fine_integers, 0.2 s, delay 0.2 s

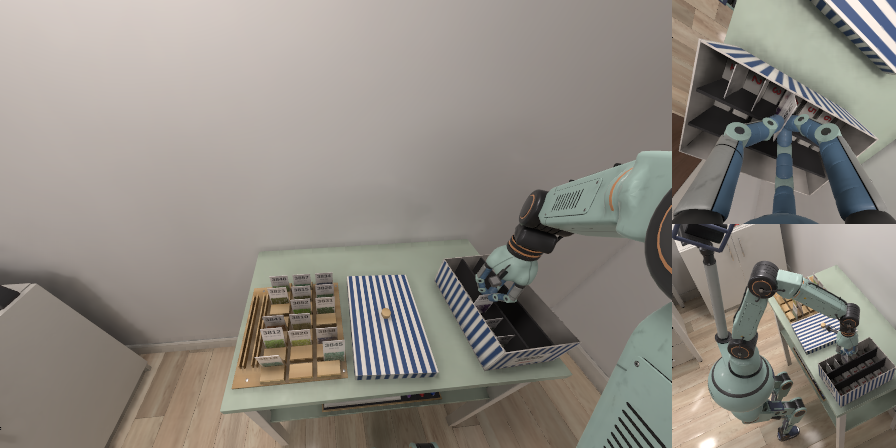R 356 -216 122, -3 2 -100, 100 3 -3, 0, tips 0 -8 147, 6 4 147, -6 4 146. Base. Camera 62 203 622, 77 -6 -64, -8 -100 0
35608,-21598,12187,-21653,-22288,48,0,0,-816,14675,624,402,14660,-628,433,14607,0,0,0

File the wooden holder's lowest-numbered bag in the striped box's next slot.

35611,-21615,8237,-21670,-22304,35,49,0,211,14134,-76,-498,14061,-28,-367,14107,-7,-7,0
